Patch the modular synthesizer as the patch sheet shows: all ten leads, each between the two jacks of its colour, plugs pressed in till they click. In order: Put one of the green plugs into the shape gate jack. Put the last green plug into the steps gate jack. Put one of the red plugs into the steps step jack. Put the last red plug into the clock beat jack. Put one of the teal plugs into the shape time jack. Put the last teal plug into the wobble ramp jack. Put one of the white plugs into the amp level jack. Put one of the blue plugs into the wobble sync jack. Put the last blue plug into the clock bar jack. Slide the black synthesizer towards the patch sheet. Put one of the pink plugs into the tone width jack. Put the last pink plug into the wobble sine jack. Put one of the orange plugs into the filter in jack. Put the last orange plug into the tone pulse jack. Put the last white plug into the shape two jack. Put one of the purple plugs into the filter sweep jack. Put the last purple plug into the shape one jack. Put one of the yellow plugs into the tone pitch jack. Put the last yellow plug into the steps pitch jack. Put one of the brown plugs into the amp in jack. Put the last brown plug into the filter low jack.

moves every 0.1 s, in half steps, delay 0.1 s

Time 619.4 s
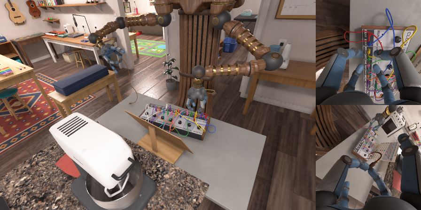C536 R416620555566559454443500418003t500489663i617500677m500512663r384500677e406568685 L551679485500600506536505407052t500536678i535500679m500465679r464499679e655604477

R543552479500510500500e503524501 L446410518515468508500
R543552479500510500500e502518499 L428422522515466508500
R543552479501510502500 L418432528517466507500
R543552479499510503500i499500500m500465461r501500500 L410440531519466506500
R543552479498510501500 L407444533519464506500e421514477
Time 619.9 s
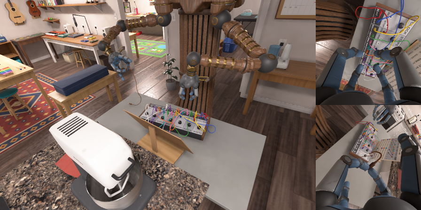C536 R428635548562559448436500423003t500489663i616500677m500512663r384500677e407575685 L531658491490598519562521424052t500536678i535500679m500464679r464500679e641606472

R544552480500510500500 L406450531519464506500e420510479
R544550480500510500500 L404454532521466505500e419512485
R544550480498510501500 L404456532521468505500e419512489
R545552478498510501500 L405460534520468504500e420512491
R545552478500510500500 L405460534521466503500e419508494
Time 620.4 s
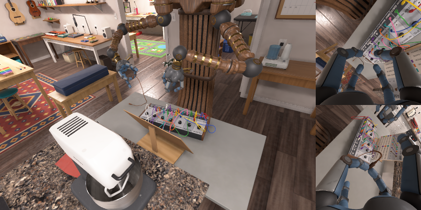C536 R439650541557559442429500429003t500489663i615500677m500512663r385500677e407583683 L504645500479593531582534453052t500536678i535500679m500464679r464500679e618608467

R543552479500510500500 L403460535524468504500e421510499
R544550480500510500500 L403464535523468502500e423510503
R546550480500510500500 L404468536523468502500e422510505
R543550479498510501500 L410480536522472500500e428512509
R539546480498508501500 L420496537521476501500e440518514
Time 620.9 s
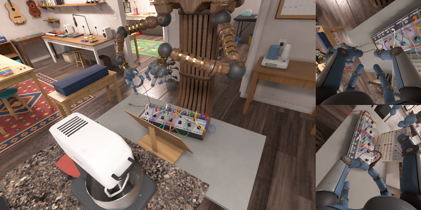C536 R450665535552558437423500436003t500489663i615500677m500512663r385500677e406588677 L477636510469585543591539487052t500536678i535500679m500464679r464500679e596609468

R533534486500506500500 L444510532514482502500
R523522493500504500500 L473520522
R514510497 L486534521
Re496498491 L485546528
R502498499 L478560536
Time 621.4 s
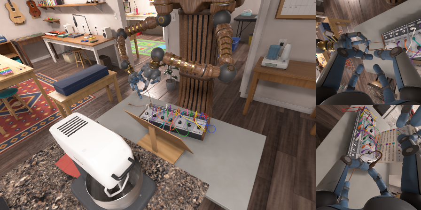C536 R455671533550557435421500439003t500489663i615500677m500512663r385500677e405590673 L466644518466582546592540497052t500536678i535500679m500464679r464500679e589615472

L472572543
L471574541e477532525
R503498501 L475568539e478526524
L482552531e481522521
L488536521e486518516
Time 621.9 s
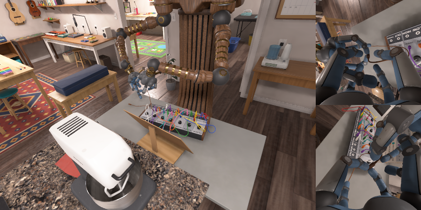C536 R455671532550558435421500439003t500489663i615500677m500512663r385500677e405589673 L458662529466582546592540497052t500536678i535500679m500464679r464500679e584624478

L495520512e491510509
hold
L503500501
hold
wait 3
L504498500
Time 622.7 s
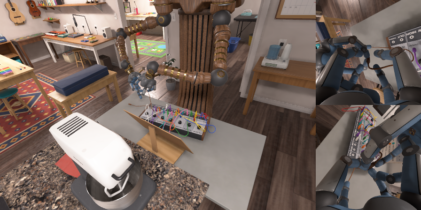C536 R455671532550558435421500439003t500489663i615500677m500512663r385500677e405589673 L457665530465582546591540497052t500536678i535500679m500464679r464500679e583625479

hold
L504498500
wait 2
Lt500498500i497500500m500503500r504500500
Lt500496500i496500500m500505500r505500500
Li495500500m500505500r505500500
Lt500496500i495500500m500505500r505500500
Lt500496500i495500500m500505500r505500500
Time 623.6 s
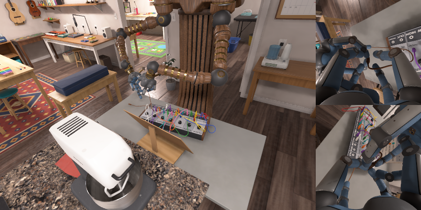C536 R455671532550558435421500439003t500489663i615500677m500512663r385500677e405589673 L457665530465582546591540497043t500532678i531500679m500469679r469500679e583625479

Lt500496500i495500500m500505500r505500500
Lt500496500i495500500m500505500r506500500
Lt500496501i495500500m500506500r506500500
Lt500496501i495500500m500506500r506500500
Lt500495500i495500500m500506500r506500500
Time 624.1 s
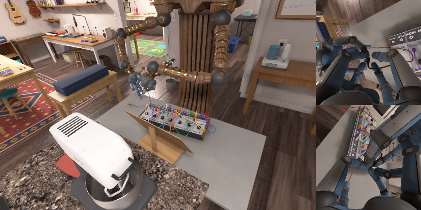C536 R455671532550558435421500439003t500489663i615500677m500512663r385500677e405589673 L457665530465582546591540497030t500526679i524500679m500476679r477500679e583625479

Lt500494500i494500500m500506500r506500500
Lt500494499i494500499m500506499r506500499
Lt500495500i494500499m500507499r506500499
Lt500495500i494500500m500507500r506500500
Lt500495500i495500500m500503500r505500500
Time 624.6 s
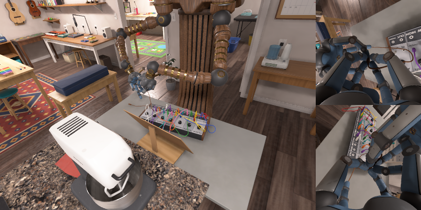C536 R455671532550558436421500439003t500489663i615500677m500512663r385500677e405589673 L457665530465582546591540497014t500518679i517500679m500484680r484500679e583625479

Lt500495500i495500500m500500499r500500499
Lt500495500i494500500
Lt500495500i499500500r499500499
Lt500495499
Lt500498499i496501498m500503499r503500499
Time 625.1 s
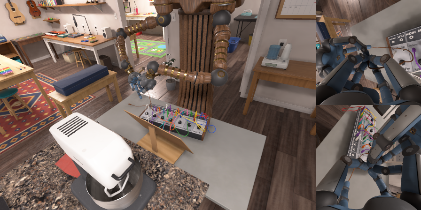C536 R455671532550558435421500439003t500489663i615500677m500512663r385500677e405589673 L457665530465582546591540497009t500511680i513499680m500482679r484500679e583625479

Lt500487492i478501487m500521488r520500489
Lt500477483i463501473m500536474r534500475
Lt500474481i461501470m500538471r536500472
Lt500480486i468500477m500531478r530499479
Lm500531478
hold
Lr529498479
hold
Rt500502497i494500502m500484487r505500502
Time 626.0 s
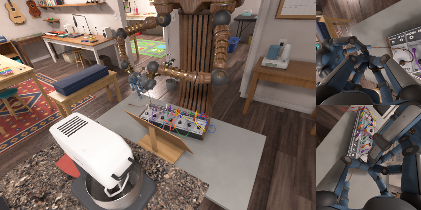C536 R455671532550558435421500439003t500489663i615500677m500512663r385500677e405589673 L457665530465582546591540497005t500509678i510500678m500485678r486501678e583625479

Rt500490507m500513504
Rt500486508m500519511
Rt500485507m500520511 Lt500477484i466499474m500535474r533498475
Rt500495503m500514508 Lt500480487i469499478m500532478r530497479
Rt500503500m500501504
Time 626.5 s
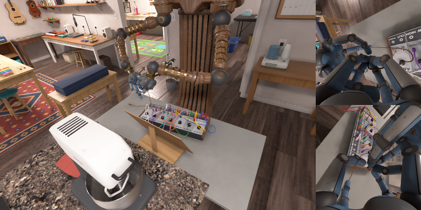C536 R455671532550558435421500439036t500475670i610500679m500531673r389500679e405589673 L457665530465582546591540497005t500509678i510500678m500485678r486501678e583625479

Rt500506500m500495502
Rt500504501m500493502
Rt500500504m500497503
Rt500496506m500500503
Rt500494506
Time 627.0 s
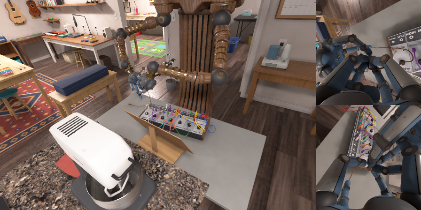C536 R455671532550558435421500439033t500475677i610500679m500527679r390500679e405589673 L457665530465582546591540497005t500509678i510500679m500485678r486501678e583625479

Rt500494505
hold
R500498504t500500497i528500485m500500488r472500485 L507498496
R485496523t500497486i529500484m500505485 L518498482
R469492545t500495486r477500487 L530498465
R458488563t500494491i514500490m500506494r485500488 L539498454
R455490567i509500493r490500492e531504567 L541498453e539496489
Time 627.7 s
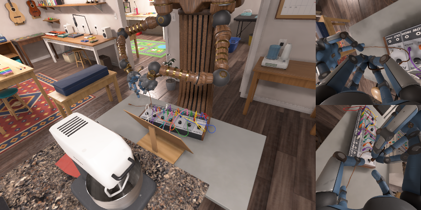C536 R450670539550558435421500439041t500470666i637500664m500530664r363500665e410591684 L461665524465582546591541497005t500509678i510500679m500485678r486501678e589626478

R465498542503498505500t500499499i507500494e510486529 L528498471
R477510516506496513500 Lt500481487i469498478m500532477r530496479
R473524509513490522500t500500498
R460532513519486533500
R453534519521482539500
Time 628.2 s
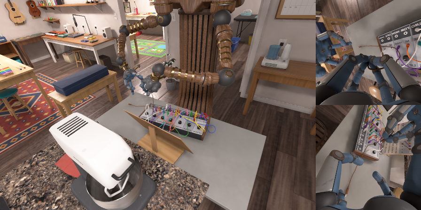C536 R439673548545568442425494434044t500468664i645500657m500532663r354500658e406579683 L466665519465582546591540497005t500509678i510500679m500485678r486500678e593625478

R450536520524480539500e455398409
R450536520527478540500e460400397
R452538520529476539500e470422394
R452540520528476538500e479442394
R451544518529476535500e485476407
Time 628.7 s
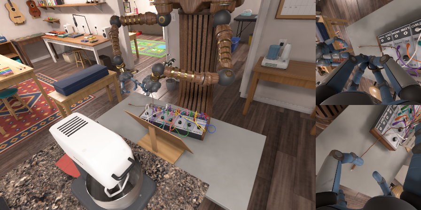C536 R424685555525591468444487418044t500468663i646500657m500532663r354500658e397557658 L466665519465582546591540497005t500509678i510500679m500485678r486500678e593625477

R455548518532476533500e489508416
R462552517531476531500e492534421 L503498501
R474558511529478526500e497560439
R487560506522484518500e501580457
R500550504512492510500e503564479
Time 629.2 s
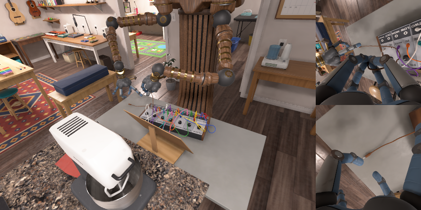C536 R412700559503600497467498406044t500468663i646500657m500532663r354500658e396567642 L466665519465582546591540497005t500509678i510500679m500485678r486500678e593625477

R504532503 Li470498478m500533476r530495479
R504514503
R505504502
hold
hold
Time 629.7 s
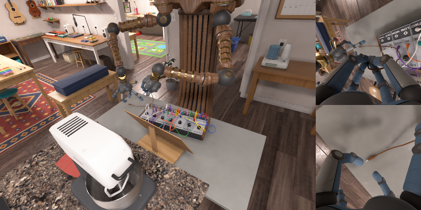C536 R412707560500600500469500405044t500468663i646500657m500532663r354500658e396571641 L466665519465582546591540497005t500509678i510500679m500485678r486500678e593625477

R504522498t500501500m500496500
R506546495t500503500m500495500e507554492
R506554495m500495500e512574501
R504550498501498502500t500506500m500495500e512564501
R503534501t500506500m500495500e508538494
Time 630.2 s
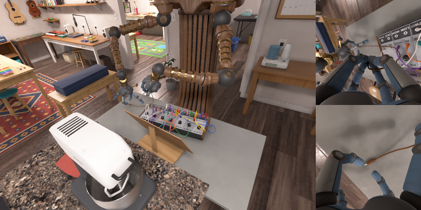C536 R412717559501600500469501405037t500471663i646500657m500527663r354500658e398584641 L466665519465582546591540497005t500509678i510500679m500485678r486500678e593625477

R504516500t500505500m500495500e504516494
Rt500505500m500495500e502508495 Lm499534475
R503500501t500505500m500495500
Rt500505500m500495500
Rt500505500m500494500
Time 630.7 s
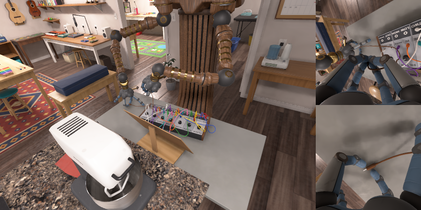C536 R413721559500600500469500405021t500479663i646500657m500520663r354500658e399586640 L466665519465582546591540497005t500509678i510500679m500485678r486500678e593625477

Rt500505500m500494500
Rt500505500m500494500 Lt500482488r530494478
Rt500506499m500494499
Rt500506499m500494499
Rt500501498i500500501m500497497
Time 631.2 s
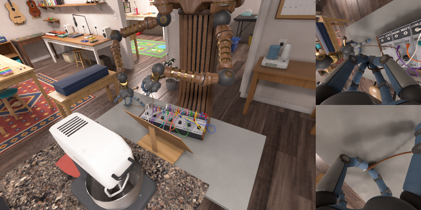C536 R413721559500600500469500405007t500486664i646500657m500513664r354500658e399586640 L466665519465582546591540497005t500509678i510500679m500485678r486500678e593625477

Rt500502497i498500502m500494495r503500503
R502498499t500505494i494500505m500489490r506500505 L503496501
R502486499t500512490i493500506m500482484r508500506 L502488499496508502500
R502472499t500518485i492500506m500474476r508500506 L502478499492514502500
R502454499496504497500t500518485i492500506m499474476r508500506 L504470498491518500500
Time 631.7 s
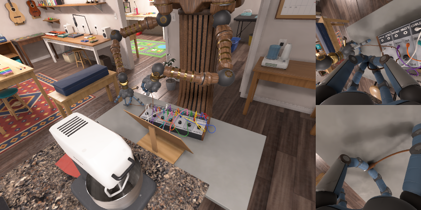C536 R412719559500600500469500405004t500487661i640500662m501511661r361500663e398584641 L466664519467583545591541493005t500509678i510500679m500485678r486500678e591623476

R501438497494506492500i492500506r508500506e495468525 L504468498491522500500
R500424496491508487500i492500505r508500505e495460534 L504464498489524501500m499535474
R499414494490510485500i492500505r508500505e496460542 L504458498487526502500
R500404491488512484500i492500505r508500505e500464549 L504452500487528500500
R501400488486512480500i492500505r508500505e503468550 L506450499487530500500
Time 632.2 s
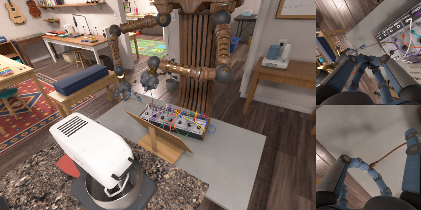C536 R412699557509599493462497408003t500488661i628500670m501511661r372500671e397573653 L466654518476587543586539469005t500509678i510500679m500485678r486500678e583611471

R498398487485514479500i491500505r508500504e505472551 L505450497485530501500
R497398486484514477500 L504452498485532501500
R496398482484516477500i494500503 L504454498485532501500
R496400479484516477500i495500502r503500501e511502544 L506458495485532501500
R497400477483516475500e511504539 L505458493483534502500
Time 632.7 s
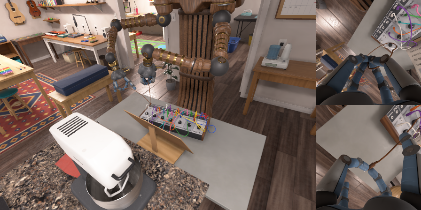C536 R412671553526593476448493415003t500488661i618500676m501511661r382500676e400567668 L467641517487593535572533439005t500509678i510500679m500485678r486500678e574597467

R496402475483516475500e510508533 L504460491483534502500
R493402472483516475500e509514527 L505470493485534501500i468497476m499537471r532494476
R493408468481516476500e507522514 L506486490485534501500t501479485i464497472m499541467r536494472
R491434464481516476500e506536508 L504512489485534501500t501476482i461497468m499544462r539495468
R492462462483516475500e504548500 L504538489485532501500t501475481i459498466m499545460r541495466
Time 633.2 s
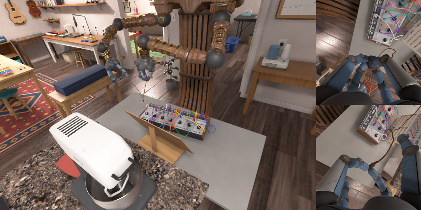C536 R410645544541581457434493425003t500488661i615500677m501511661r384500677e402570676 L468634514495597523547523415005t500509678i510499678m500485678r486500678e568587466

R492482457484516477500 L503556492485530501500
R493492454484514481500 L504566496485530501500m499543463e486506507
R495498458487512482500 L505580502485528501500e493516508
R495500462487512482500 L506590504486526503500e490526512
R496510466488510486500 L507596505487524502500e493532513
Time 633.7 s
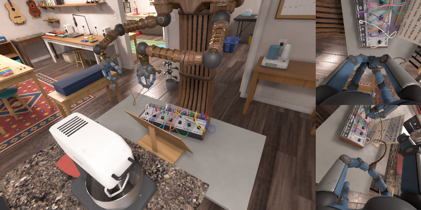C536 R407641532549565441424498435003t500488661i615500677m501511661r384500677e404584673 L468653512500599510520510403004t500509677i510499678m500485678r486500678e566591468

R499518471490508489500 L507596505487522502500e494534514
R499518476495506494500 L507594505490520503500e494534514
R498514483m497474477r501500500 L507590505492518502500
R502508490 L507580505494512501500
R502504495 L506566504t501476483m499544463r541494466
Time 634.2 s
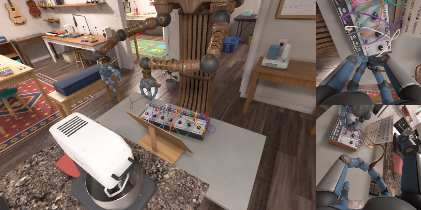C536 R406645525550557435421501439003t500488661i615500677m501511661r384500677e404592669 L469680513501600501500501400004t500509677i510499678m500485678r486500678e565600472

R503502496 L504550503
L503532501499500503500
L503516501t501478485i462498470m499541466r538494469
Lt501484489i469497477m498535473r532493476
Lt501485490i471497479m498535474r530493478
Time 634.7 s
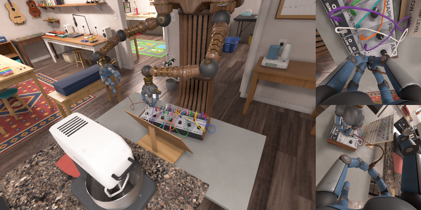C536 R406646524550558435421500439003t500488661i615500677m501511661r385500677e404592668 L470691514500600500499500400005t500509678i510499678m500485678r486500678e565605473

Lm498537472
Lt501484490
hold
hold
L504510500
L505522497
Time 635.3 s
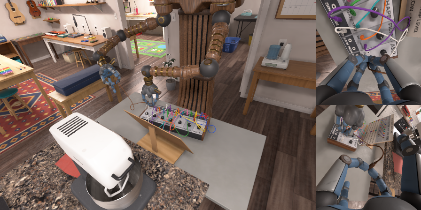C536 R406646524550558435421500439003t500488661i615500677m501511661r385500677e404592668 L470691513500600500499500400005t500509678i510499678m500485678r486500678e565605473

L507526496e497506504
L505520497t500480486i468501477m500531479r530500479e497504504
L504512500
R503498501 L504508503
L502506504
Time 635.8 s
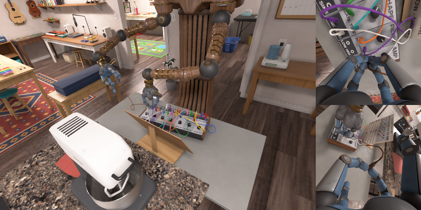C536 R406646524550558435421500439003t500488661i615500677m501511661r385500677e404592668 L470696513500600500499500400005t500509678i510500678m500485678r486501678e566607474

L500506504t500477484i465500473m500535475r534499475
L502506504t500474481i461500468m500538470r537499471
L504506503t500472478i458500463m500541466r540499466
L503506501i458500464
L503506501r540498467
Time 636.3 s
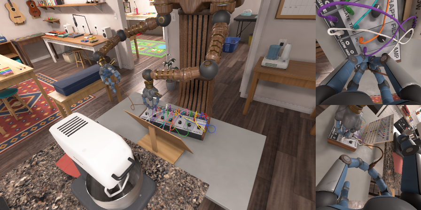C536 R406646524550558435421500439003t500488661i615500677m501511661r385500677e404592668 L470697513500600500500500400004t500509677i509500678m500485678r486502678e566608474

hold
hold
L503506501
L503508501
Rt501517485m496474476 L503510501
hold
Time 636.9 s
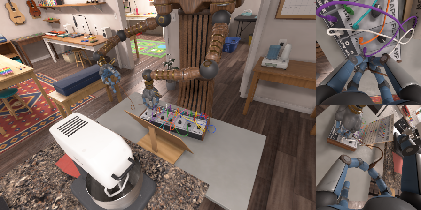C536 R406646524550558435421500439003t500488661i615500677m501511661r385500677e404592668 L470698513500600500500500400004t500509677i509500678m500485678r486501678e566608475

hold
hold
hold
L503506501
L503510501t500467472i452500453m500548456r547499456
L503516501t500466471i451500451m500550454r548499454
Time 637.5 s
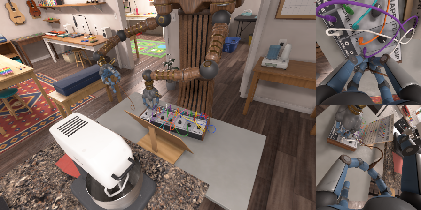C536 R406646524550558435421500439003t500488661i615500677m500511661r385500677e404592668 L470699513500600500500500400004t500509677i509500678m500485678r487501678e566608475

L503520501i450500450m500550453r549499453
L503522501i451501451r546495455
Li455502454r545494457
Lm497547455
L497508504t500507503i505502503m497497502r497494503
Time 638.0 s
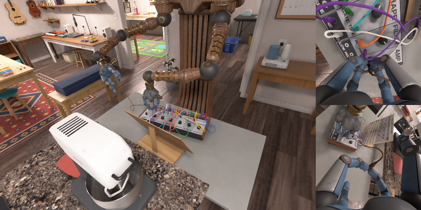C536 R406646524550558435421500439003t500488661i615500677m500511661r385500677e404592668 L471700513500600500499500400000t500506675i506498676m503487677r489506675e566609475

L497504504r500494503
Lr501493503
Lt500493496i487502492m497513492r513493492
Lt500477485i466501474m497535475r534496474
Lt500465473i451501453m497549455r548496453
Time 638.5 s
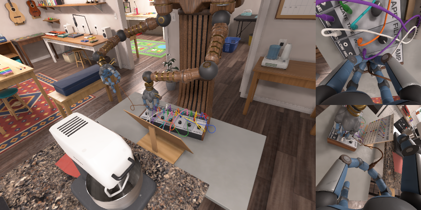C536 R405646524550558435421500439003t500488661i615500677m500511661r385500677e404592668 L470701513500600500499500400007t500511677i511499678m503485678r486504679e565609475

Lt500466472i450501451m497550453r550496451
L501494502r547494454
Li453502452
L503498501
hold
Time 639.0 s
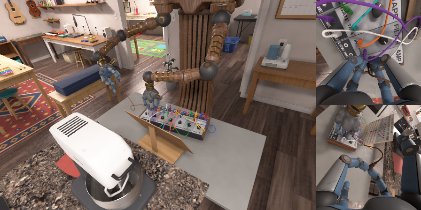C536 R406646524550558435421500439003t500488661i615500677m500511661r385500677e404592668 L471701513500600500499500400001t500507676i508498677m504487677r489506677e566610475

hold
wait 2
Lt500470474i454502454m496547456r546495456
Lt500481485i468502473m496534473r534495473
Lt500501497i495502493m496510493r509496493
Lt500512503i511501502m496494501r493496501
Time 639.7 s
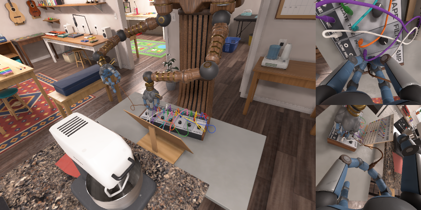C536 R406646524550558435421500439003t500488661i615500677m500511661r385500677e404592668 L471701513500600500499500400003t500509676i508499677m504486677r487507677e566610475

Li512501502m496493501r492496501
Lt500509504m497494502r492495502
Li507501502r494494502
L502498499i505501502r495494502
L502496499r497494501
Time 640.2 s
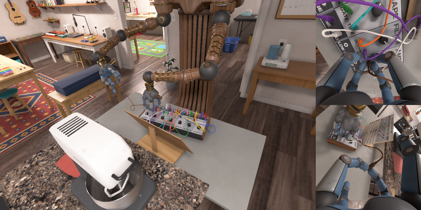C536 R406646524550558435421500439003t500488661i615500677m500511661r385500677e404592668 L470701513500600500499500400021t500520679i520499678m500480679r479500679e566610475

L503494501r498496501
hold
L501496502i501502500r499499501
L499496503
Rt501517485 L497494504r501500500
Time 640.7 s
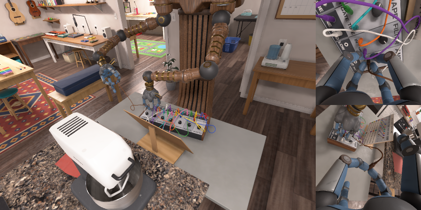C536 R406646524550558435421500439003t500488661i615500677m500511661r385500677e404592668 L470701513500600500499500400021t500520679i522500680m500480679r478497680e566609475

Rt501517485 L498494505i499502500r501501500
Rt501517485 L498494505
Rt501517485 Li498500500r500501500
Rt501517485 Li498499499
Rt501517485
Rt501517485
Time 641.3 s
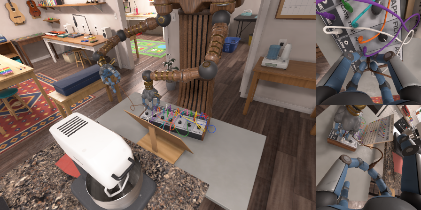C536 R406646524550558435421500439003t500488661i615500677m500511661r385500677e404592668 L469700514500600500499500400021t500520679i520501679m500480679r480500679e565609476

Rt501517485
Rt501517485 Lt500496500i496499500m500504500r504500500
Rt501517485m496474476 Lt500495500m500505500r505500500
Rt501517485 Lt500494500i495500500m500505500r505500500
Rt501517485 Lt500494500i495500500m500506500r506499500
Rt501517485 L503498501t500494500i495500500m500506500r506499500
Rt501517485 Lt500500499i499500500m500506500r506499500
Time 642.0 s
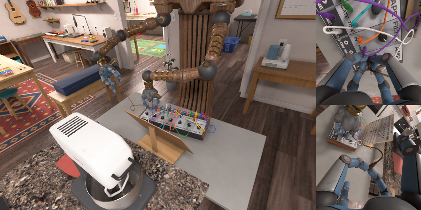C536 R406646524550558435421500439003t500488661i615500677m500511661r385500677e404592668 L469700514500600500499500400009t500514680i515500679m500485680r485501680e565609476

Rt501517485 Lm500501499r508499499
Rt501517485 Lt500486492i482500490m500518489r518499489
Rt501517485 Lt500471482i462500472m500538471r538498470
Rt501517485 Lt500460470i448500452m500552451r551498448
Rt501517485 Lt500460468i448501449m500553448r552499447
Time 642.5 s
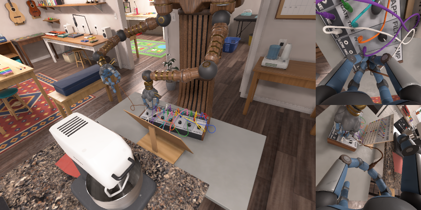C536 R406646524550558435421500439003t500488661i615500677m500511661r385500677e404592668 L469700514500600500499500400005t500511679i513499679m500487679r489501680e565609476

Rt501517485
Rt501517485
Rt501517485
Rt501517485
Rt501517485
Rt501517485 L503502501
Rt501517485 L503506501
Rt501517485 L503508501
Rt501517485 L501512502
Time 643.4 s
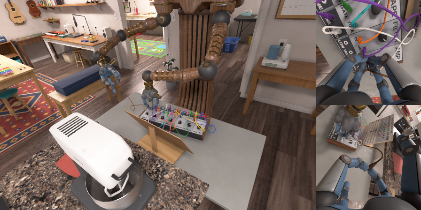C536 R406646524550558435421500439003t500488661i615500677m500511661r385500677e404592668 L469700514500600500499500400004t500510678i513499679m500487679r489501679e565609476

Rt501517485 L501516502
Rt501517485 L504518503
Rt501517485 L504518503
Rt501517485 L504516503
Rt501517485 L504510503
Rt501517485 L504506503
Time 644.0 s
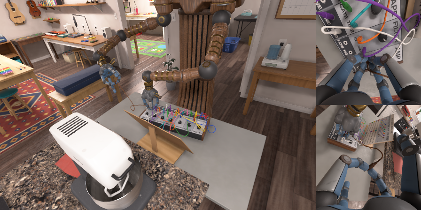C536 R406646524550558435421500439003t500488661i615500677m500511661r385500677e404592668 L469700514500600500499500400004t500510678i513499678m500487679r489501679e564609476

Rt501517485
Rt501517485
Rt501517485
Rt501517485
Rt501517485 L504508503
Rt501517485 L504512503
Rt501517485 L504518503
Rt501517485 L504522503
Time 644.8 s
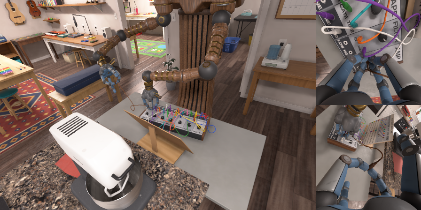C536 R406646524550558435421500439003t500488661i615500677m500511661r385500677e404592668 L469700514500600500499500400004t500510678i513499678m500487679r489501679e565610476

Rt501517485 L504526503
Rt501517485
Rt501517485 L504516503
Rt501517485 L504506503
Rt501517485 L504500503
